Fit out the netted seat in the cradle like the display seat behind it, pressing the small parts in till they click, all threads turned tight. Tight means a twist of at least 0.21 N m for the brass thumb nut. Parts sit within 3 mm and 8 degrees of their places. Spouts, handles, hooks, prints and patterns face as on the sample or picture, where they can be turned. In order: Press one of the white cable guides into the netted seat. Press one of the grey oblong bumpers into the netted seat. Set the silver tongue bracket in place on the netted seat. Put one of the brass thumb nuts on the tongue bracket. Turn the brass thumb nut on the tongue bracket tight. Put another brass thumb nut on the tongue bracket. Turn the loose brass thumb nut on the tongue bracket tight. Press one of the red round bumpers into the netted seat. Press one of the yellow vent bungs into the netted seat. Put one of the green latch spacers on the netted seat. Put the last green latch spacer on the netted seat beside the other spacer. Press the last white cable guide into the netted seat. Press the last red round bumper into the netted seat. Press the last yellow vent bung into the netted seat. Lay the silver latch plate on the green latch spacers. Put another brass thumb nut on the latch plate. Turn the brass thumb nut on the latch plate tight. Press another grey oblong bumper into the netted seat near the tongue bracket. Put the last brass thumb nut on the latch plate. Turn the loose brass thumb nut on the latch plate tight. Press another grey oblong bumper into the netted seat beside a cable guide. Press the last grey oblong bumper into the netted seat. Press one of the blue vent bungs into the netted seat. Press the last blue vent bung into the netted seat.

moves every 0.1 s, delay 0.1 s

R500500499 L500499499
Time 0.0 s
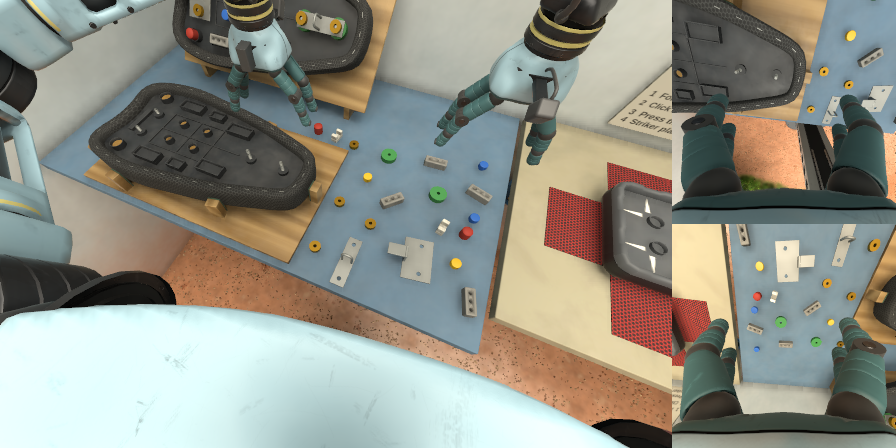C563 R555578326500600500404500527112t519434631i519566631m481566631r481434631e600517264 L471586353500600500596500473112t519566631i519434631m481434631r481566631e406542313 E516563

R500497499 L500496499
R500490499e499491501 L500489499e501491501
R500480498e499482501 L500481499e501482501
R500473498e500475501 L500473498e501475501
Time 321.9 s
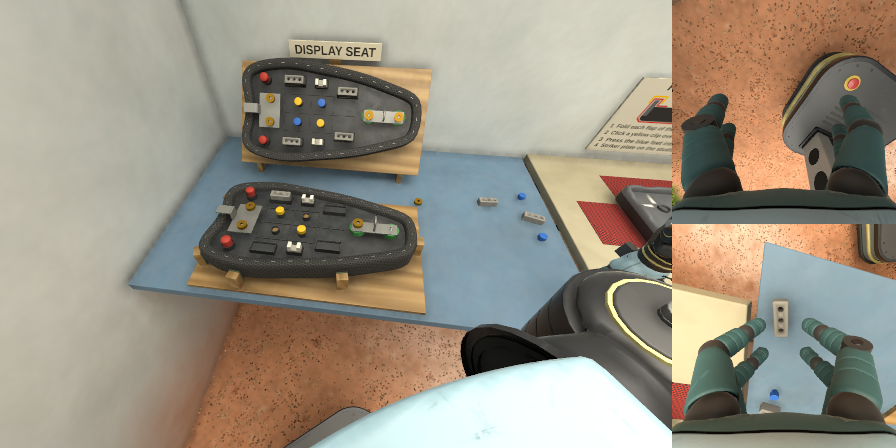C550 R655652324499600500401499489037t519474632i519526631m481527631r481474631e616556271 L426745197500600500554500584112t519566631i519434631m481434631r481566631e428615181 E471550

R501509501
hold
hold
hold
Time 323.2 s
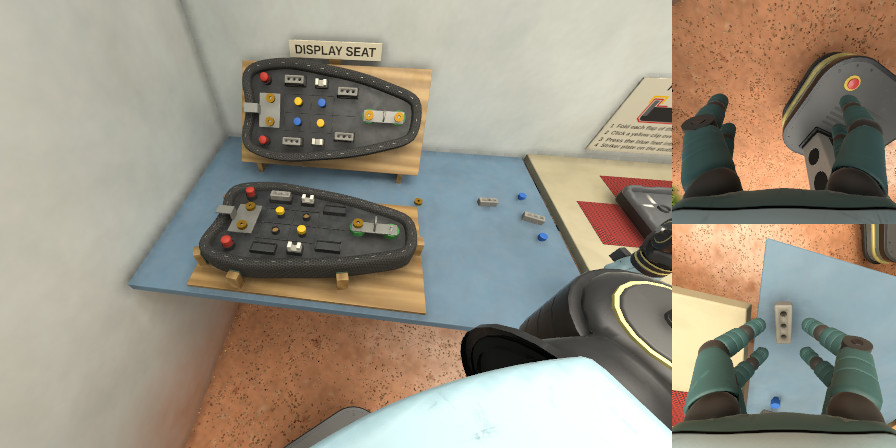C550 R656655324500600500401500489037t519474631i519526631m481527631r481474631e615558274 L426745197500600500554500584112t519566631i519434631m481434631r481566631e428615181 E471550

R499507500
R498513501
R498517501
R499519500500501500500
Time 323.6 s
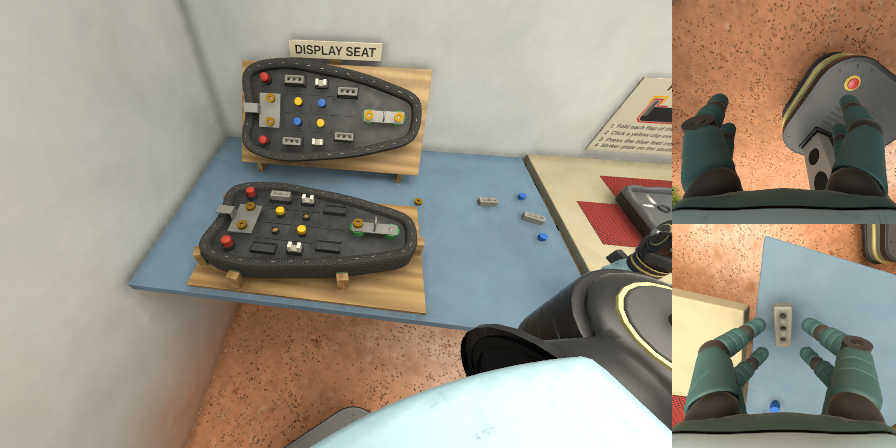C550 R655659324500600500401500489037t519474631i519526631m481527631r481474631e615560276 L426745197500600500554500584112t519566631i519434631m481434631r481566631e428615181 E471550

R500518500
R500515500e497515504
R499511500t500507500i500494500m500494500r500506500e498514499
Rt500513500i500488500m500488500r500512500e499510497
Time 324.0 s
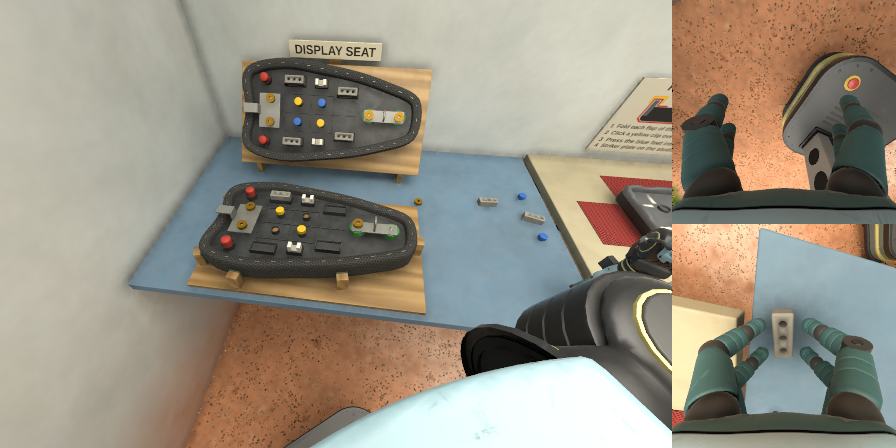C550 R655665324500600500401500490034t519475632i519525631m481526631r481474631e614564278 L426745197500600500554500584112t519566631i519434631m481434631r481566631e428615181 E471550

R499503499
Ri500495500m500495500r500505500
Rt500503499i500497499
Rt500515493i500478490m500480491r500520491
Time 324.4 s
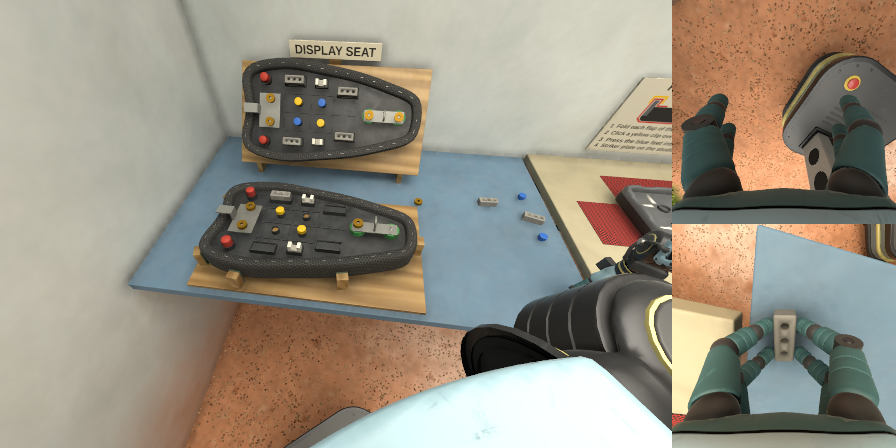C550 R656665324500600500401500490020t519483632i519519632m481518631r481482631e614566278 L427745197500600500554500584112t519566631i519434631m481434631r481566631e428615181 E471550

Rt500526486i500463478m500464479r500535479
Rt500528483i500459473m500461474r500539474
Rt500528483i500458471m500460472r500539473
Rt500530481i500455466m500457468r500541469
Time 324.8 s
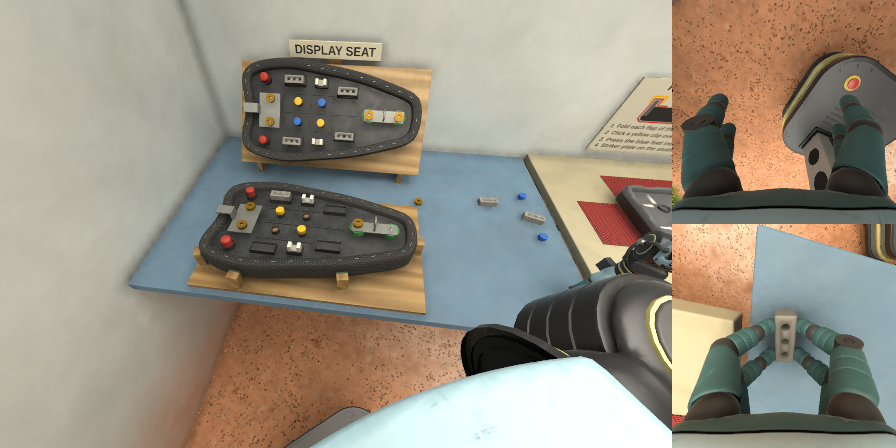C550 R655665324500600500401500490016t519486630i519518631m481516630r481485630e614566278 L426745197500600500554500584112t519566631i519434631m481434631r481566631e428615180 E471550

R499499500t500532480i500452462m500454464r500544466
Rt500533478i500451459m500453461r500545463
hold
R499495500
R499488500
R494479500500497500500
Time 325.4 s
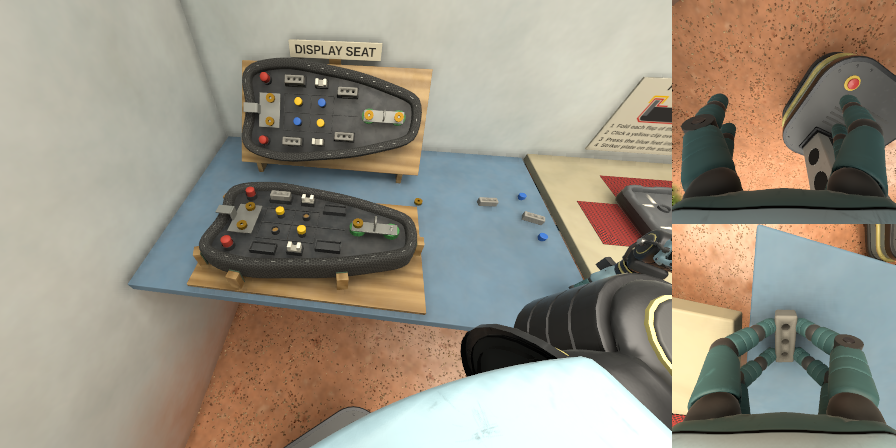C550 R655664324500600500401500490015t519486630i519517631m481516630r481485630e614565277 L426745197500600500554500584112t519566631i519434631m481434631r481566631e428615180 E471550

R485469501500493500500
R470466504500484500500
R452470507500471500500e505475476
R436476510500461500500e502479480
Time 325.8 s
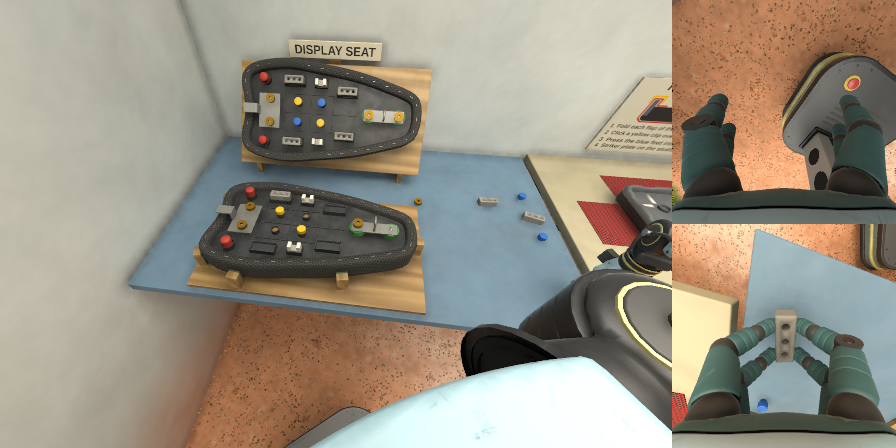C550 R650656325500600500402500479015t519486630i519517631m481516630r481485630e615559273 L426745197500600500554500584112t519566631i519434631m481434631r481566631e427615181 E471550

R427481511500454500500e501483485
R422484512500451500500e500486492
R421485511500450501500e500490496
R420485511500450501500 Le500500499
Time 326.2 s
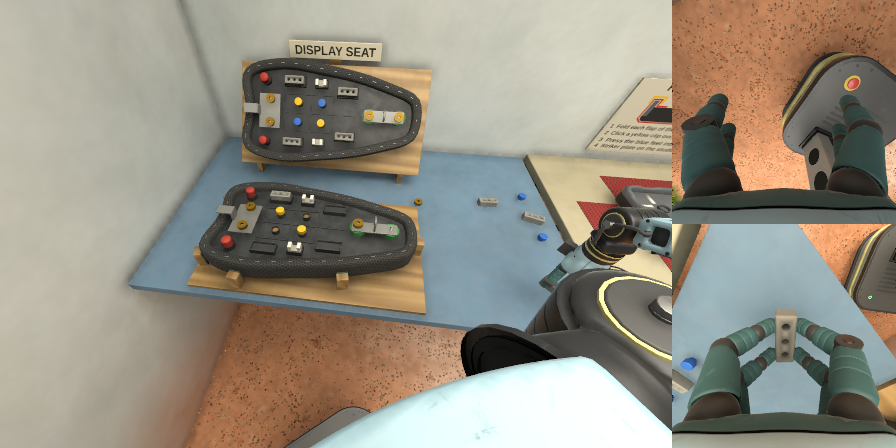C550 R624650329501600500429501430015t519486630i519517631m481516630r481485630e616551267 L427745197500600500554500584112t519566631i519434631m481434631r481566631e428615181 E471550

R420485511500450501500
R420486511500450501500
R420486511500450501500t499532479r500545464
R420486511500450501500
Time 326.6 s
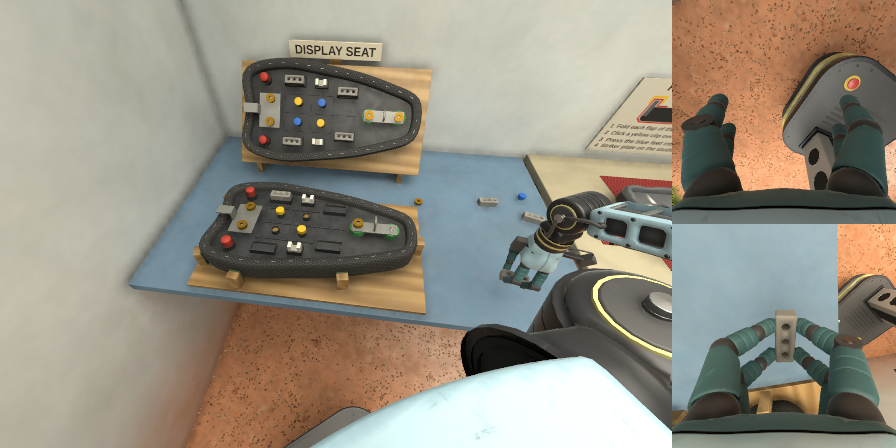C550 R599645333501600500477501403015t519486630i519517631m481516630r481485630e616550270 L427745197500600500554500584112t519566631i519434631m481434631r481566631e428615181 E471550

R421486511499450501500
R421486511499450501500
R421486510500450501500
R421486510500450501500
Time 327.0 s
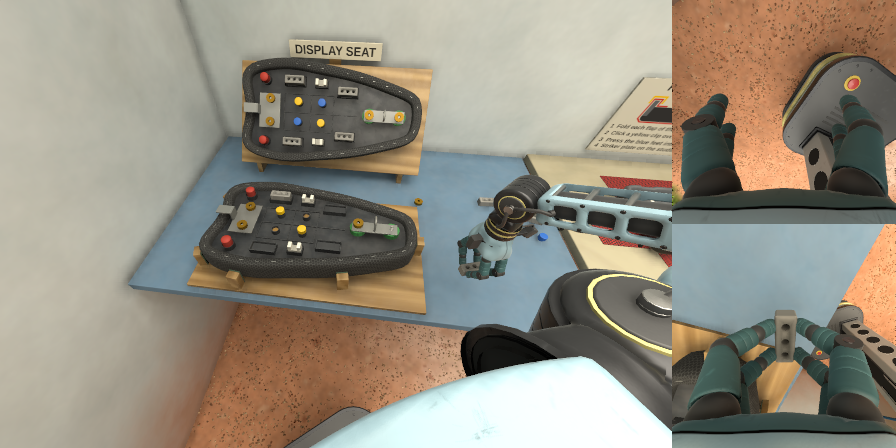C550 R573640337501600500533500406015t518486630i519517631m481516630r481485630e614551282 L427745197500600500554500584112t519566631i519434631m481434631r481566631e428615180 E471550

R421486510500451501500
R422487511500451501500
R422489511500451501500
R421492511500451501500
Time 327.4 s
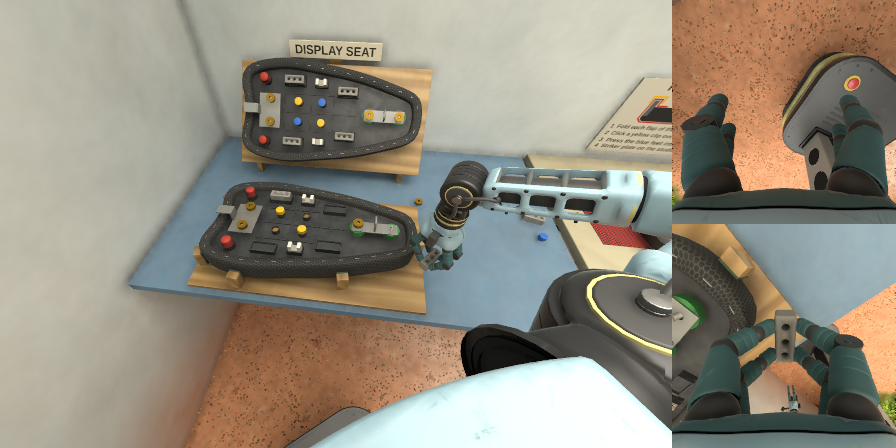C550 R548636341500600500578499438015t518486630i519517631m481516630r481485630e607556300 L427745197500600500554500584112t519566631i519434631m481434631r481566631e428615180 E471550

R421494510500451501500e455513557
R421496510501451501500e447513554
R421496510501451500500e443509550
R421497510501451500500
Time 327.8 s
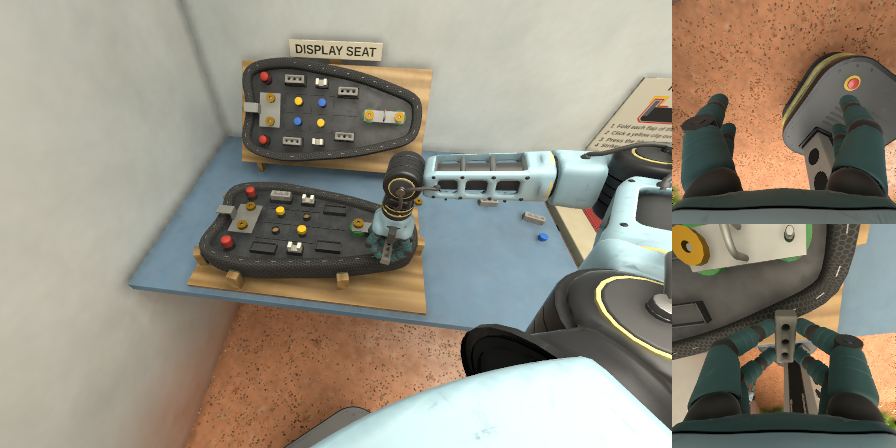C550 R522635344500600500599499489015t518486630i519517631m481516630r481485630e591560318 L427745197500600500554500584112t519566631i519434631m481434631r481566631e428615180 E471550

R421497510500451501500
R421497510500450501500
R421496511500450501500
R422497510501451501500
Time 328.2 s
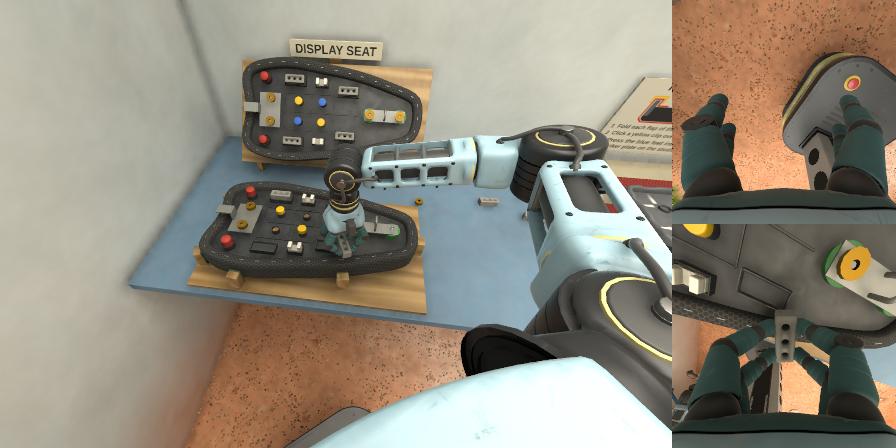C550 R496634348501600499590500544015t518486630i519517631m481516630r481485630e568563330 L427744197500600500554500584112t519566631i519434631m481434631r481566631e428615180 E471550

R422497510501451501500
R422497510501451502500
R422497511500451502500
R427498510500454501500
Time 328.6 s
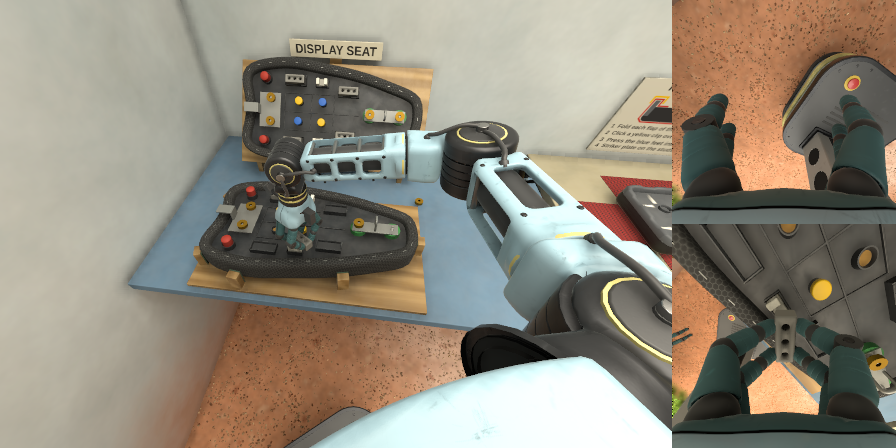C550 R471633352501600499553500585015t518486630i519517631m481516630r481485630e543564333 L427744197500600500554500584112t519566631i519434631m481434631r481566631e428615180 E471550

R435499509501459501500
R451505507501469501500t500532480i500451458m500453460
R469514505501481501500
R485520503501491501500
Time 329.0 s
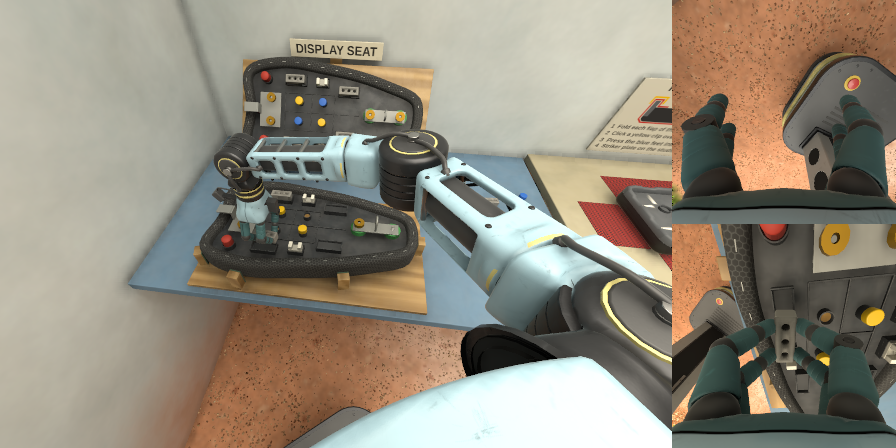C550 R453634354501600499517501599015t519486630i519517631m481516630r481485630e523566328 L427745197500600500554500584112t519566631i519434631m481434631r481566631e429615180 E471550

R496520502
R500515502501499501500
R502509501
hold
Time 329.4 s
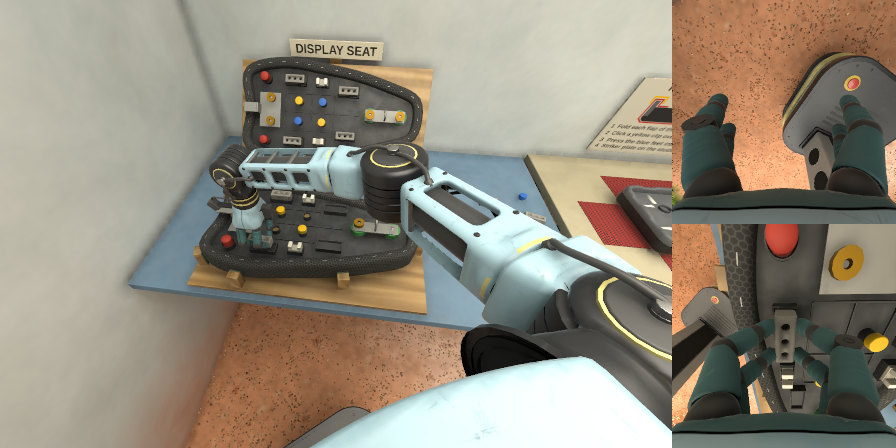C550 R451640355501600500513500599015t519486630i519517631m481516630r481485630e520568326 L427744197500600500554500584112t519566631i519434631m481434631r481566631e429615180 E471550

hold
Ri500451457m500453459
hold
Rt500533479i500450455m500452457r500546462
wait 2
Rt500534478i500450454m500452456r500547461
R502499499
R503499499
hold
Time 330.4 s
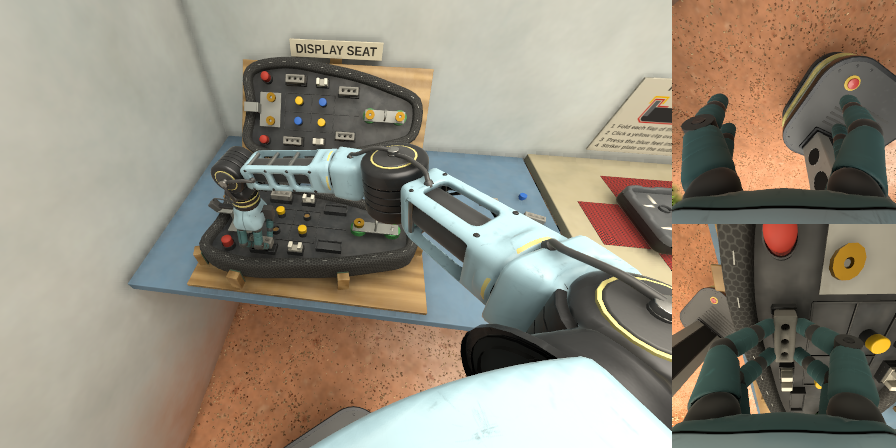C550 R451640355500600500513500599016t519486630i519517631m481517630r481484630e521569326 L427744197500600500554500584112t519566631i519434631m481434631r481566631e429615180 E471550

hold
hold
hold
R502500499500499500500
R503501499501498500500
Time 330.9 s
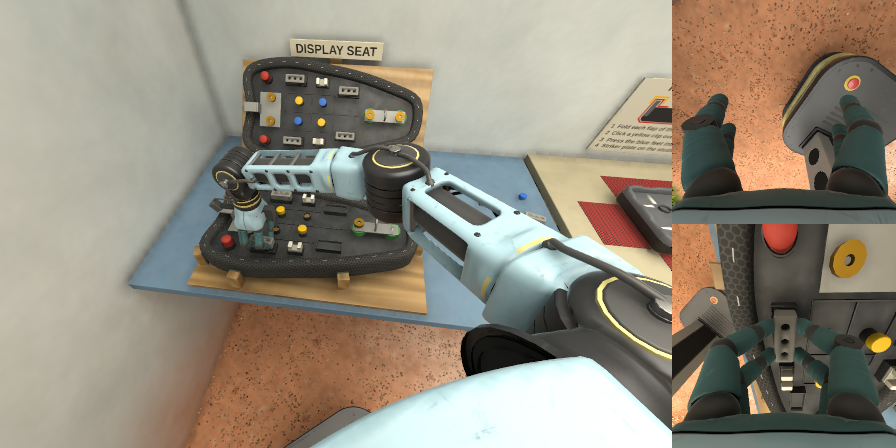C550 R452640355500600500513500599016t519486630i519517631m481517630r481484630e521569326 L427744197500600500554500584112t519566631i519434631m481434631r481566631e429615180 E471550

R503502499
R503503499
R502504499
R502505499
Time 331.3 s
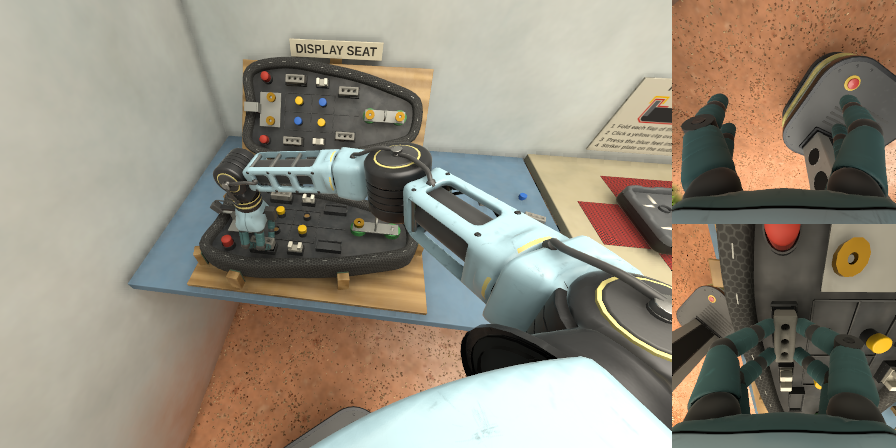C550 R452641355500600501512499599016t519486630i519517631m481517630r481484630e522569326 L427744197500600500554500584112t519566631i519434631m481434631r481566631e429615180 E471550

R501505499
R501505499
hold
R501499500
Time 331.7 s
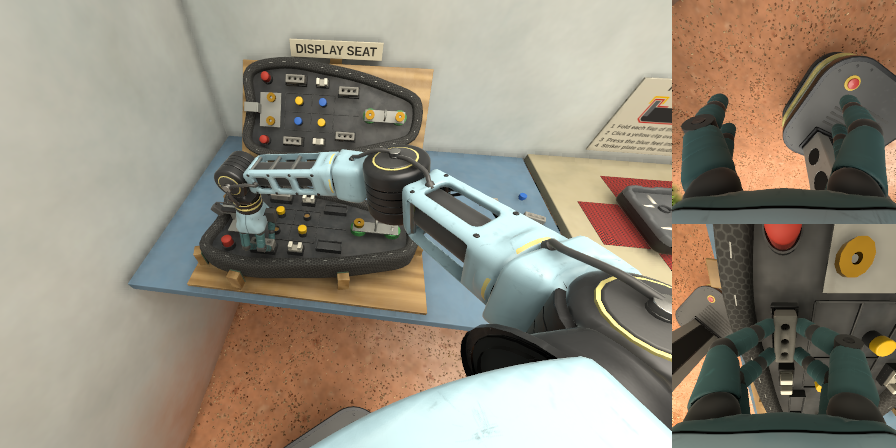C550 R452643355500600501512499599016t519486630i519517631m481517630r481485630e521569326 L427745197500600500554500584112t519566631i519434631m481434631r481566631e429615180 E471550

hold
hold
hold
hold
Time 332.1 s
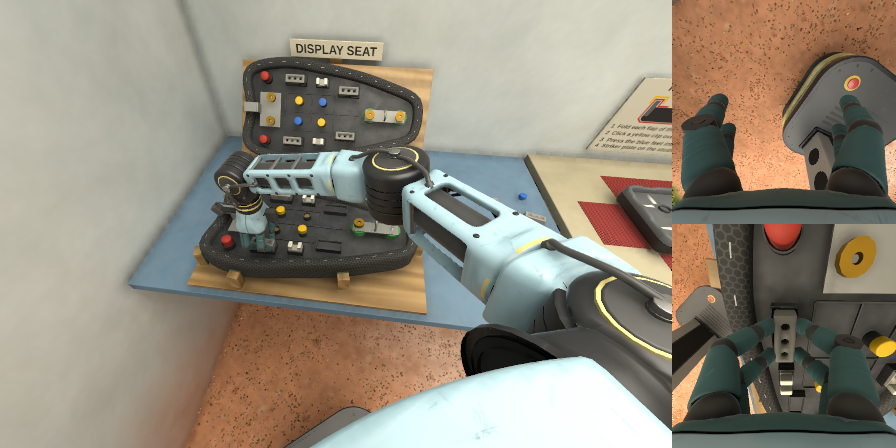C550 R452642355500600501512499599016t519486630i519517631m481517630r481484630e521569326 L427744197500600500554500584112t519566631i519434631m481434631r481566631e429615180 E471550

hold
R502497500
R502495500
R501493499
R501493499
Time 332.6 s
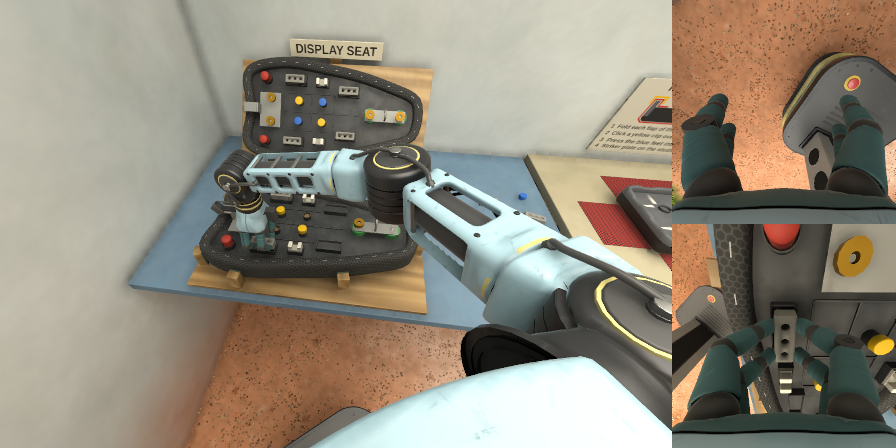C550 R452641355500600501512499599016t519486630i519517631m481517630r481484630e521569326 L427744197500600500554500584112t519566631i519434631m481434631r481566631e429615180 E471550

R500494499
Rt500534479i500450453m500451455r500547460
hold
hold
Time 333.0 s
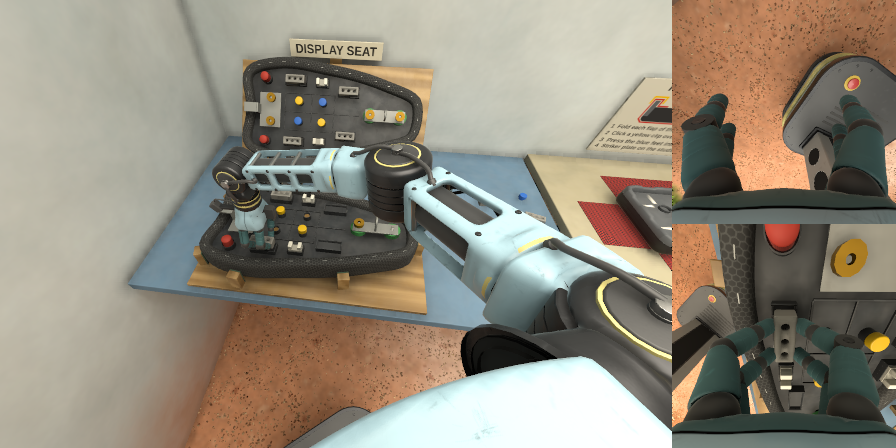C550 R452640355500600501512499599016t519485630i519517631m481516630r481484630e522568327 L427744197500600500554500584112t519566631i519434631m481434631r481566631e429615180 E471550

hold
R501500500
R501501500
R501503500t500533480i500450454m500452456r500546461
R501504499
R501505499
R501505499
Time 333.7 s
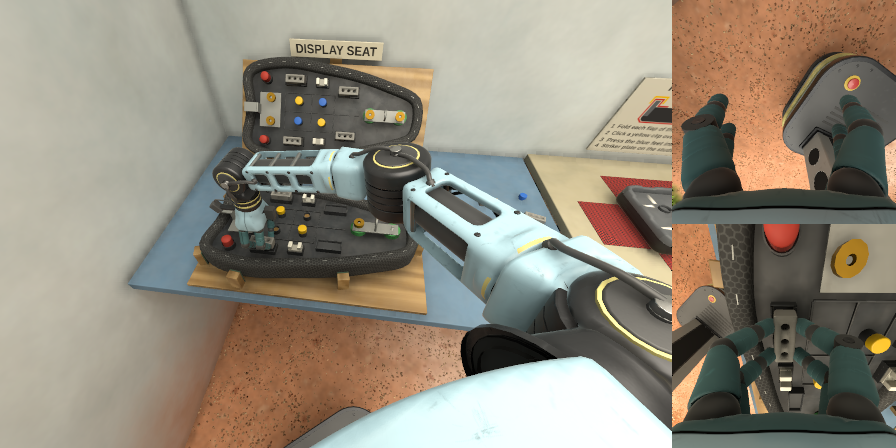C550 R452641355500600501512499599016t519485630i519517631m481516630r481484630e521569326 L427744197500600500554500584112t519566631i519434631m481434631r481566631e429615180 E471550

R501505499
R501505499
hold
R501499500
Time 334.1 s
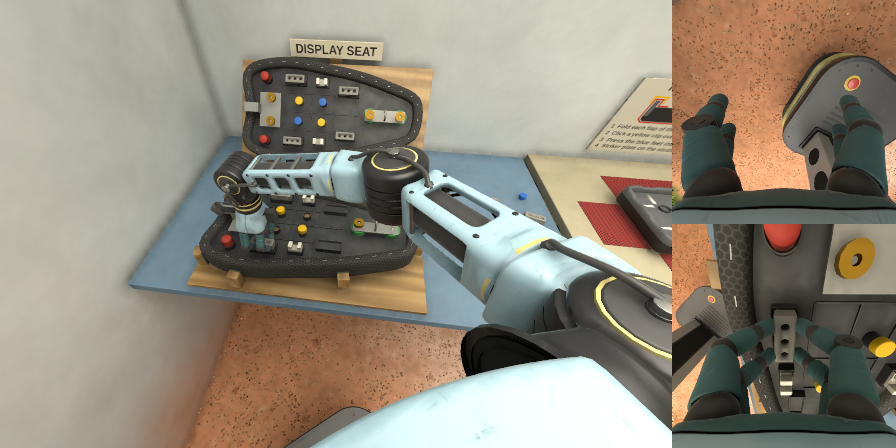C550 R452643355500600501512499599016t519485630i519517631m481516630r481484630e521570326 L427744197500600500554500584112t519566631i519434631m481434631r481566631e429615180 E471550

hold
hold
hold
hold
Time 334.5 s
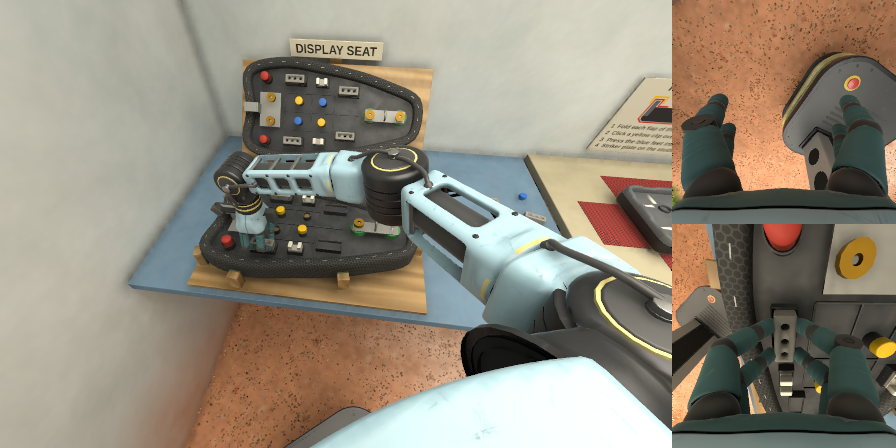C550 R452643355500600501512499599016t519485630i519517631m481516630r481484630e521570326 L427744197500600500554500584112t519566631i519434631m481434631r481566631e429615180 E471550

hold
R501502500
R501505500
R501507500
R501508500
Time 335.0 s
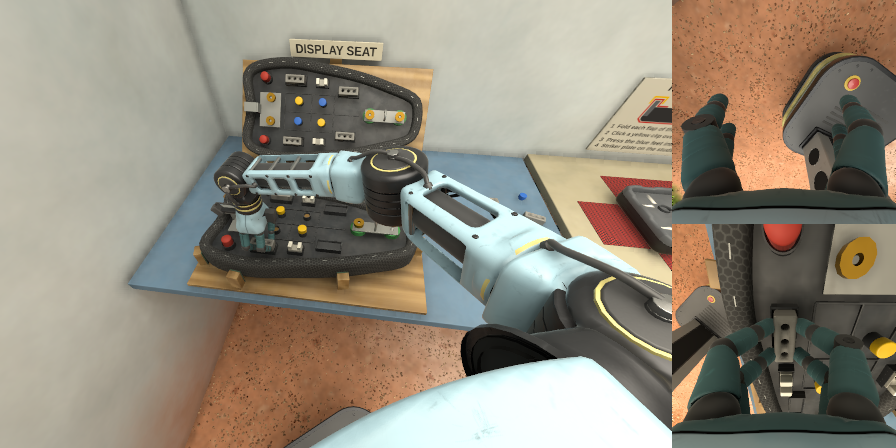C550 R452643355500600501512499599016t519485630i519517631m481516630r481484630e520570326 L427744197500600500554500584112t519566631i519434631m481434631r481566631e428615180 E471550

R501509500
R501511500
R501511500
R501511500t500536476i500451458m500452459r500547460
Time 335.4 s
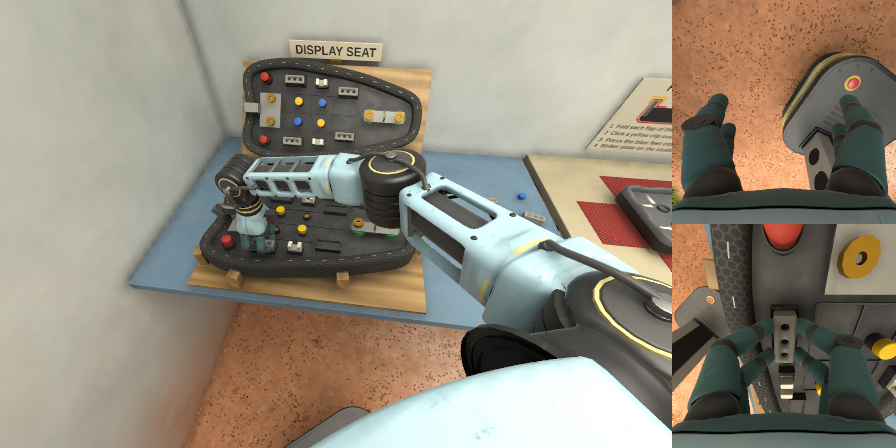C550 R451644356500600501512499599016t519485630i519517631m481516630r481484630e519571326 L427745198500600500554500584112t519566631i519434631m481434631r481566631e428615181 E471550

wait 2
R501508501
R501504501t500529483i500458471m500459472r500540472
R501501501t500511496i500483494m500484494r500516494
R501498500t500499500i500501500m500501500r500499500
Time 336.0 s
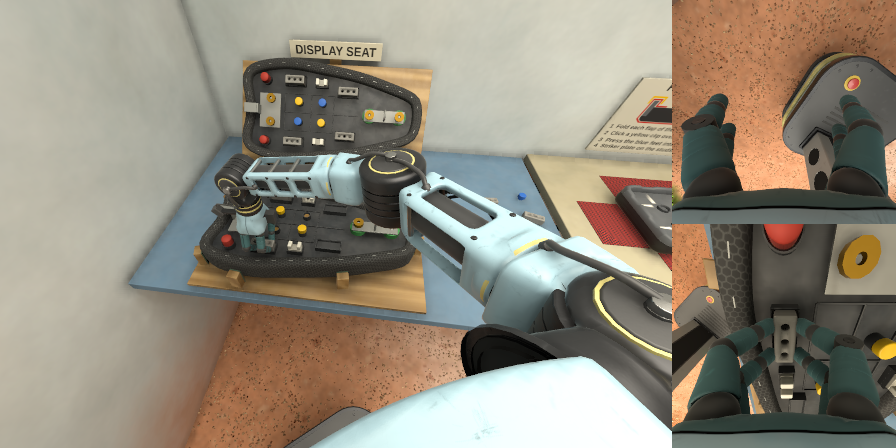C550 R452644355500600501512499599017t519485630i519518631m481517630r481484630e520570326 L427745198500600500554500584112t519566631i519434631m481434631r481566631e428615181 E471550

R501498500t500497500i500503500m500503500r500497500
R501498500t500496500i500505500m500505500r500496500
Rt500494500i500505500m500506500r500495500
Rt500494500i500503500m500504500r500494500
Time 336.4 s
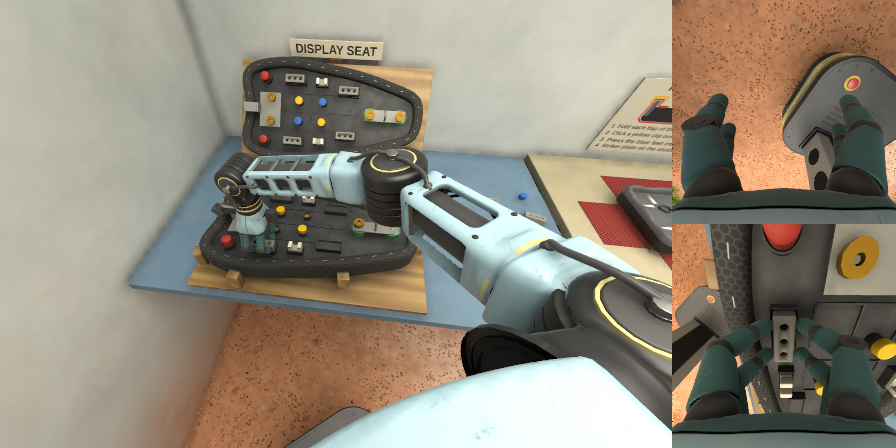C550 R452643355500600501512499599027t519480631i519522631m481522631r481479631e521570326 L427744197500600500554500584112t519566631i519434631m481434631r481566631e429615180 E471550

Rt500496500r500497500
R501498499
R501494499
R501487500
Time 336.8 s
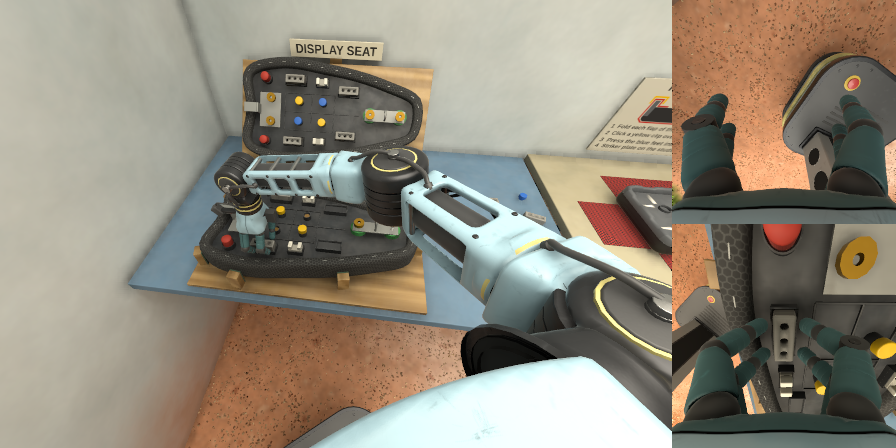C550 R452643355500600501512499599032t519476631i519524631m481524631r481476631e521570326 L427744197500600500554500584112t519566631i519434631m481434631r481566631e429615180 E471550

R501476500
R501467499
R501467499
R501474499
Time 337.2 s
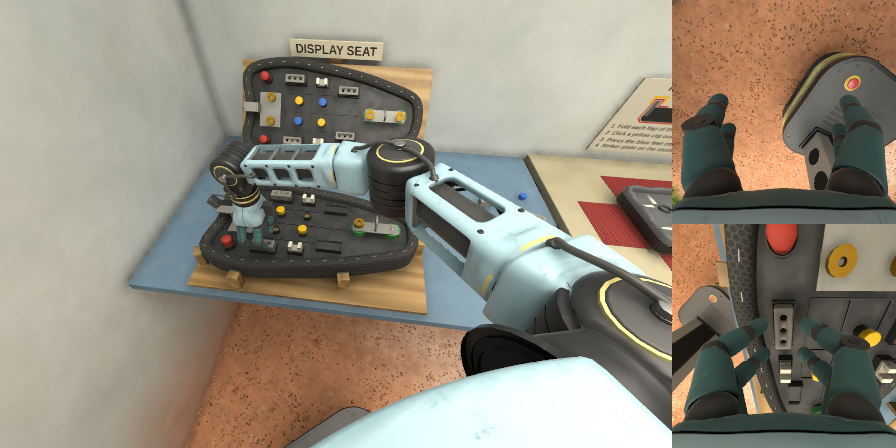C550 R452634355500600501512499599032t519476631i519524631m481524631r481476631e523565328 L427744197500600500554500584112t519566631i519434631m481434631r481566631e429615180 E471550

R501484499
hold
hold
hold
